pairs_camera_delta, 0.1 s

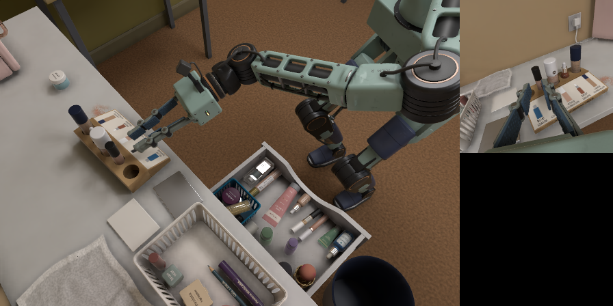R -196 -34 726, -82 57 5, -48 -74 46, 27. Base. Camera 921, -3 -50 -86

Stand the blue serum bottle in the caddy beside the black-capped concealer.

position x=+48 y=+3 z=-3 rotation rx=+1.4 ry=+3.6 rz=-5.8 grip=-1 | base forward=+0 left=+0 turn_left=+0.0
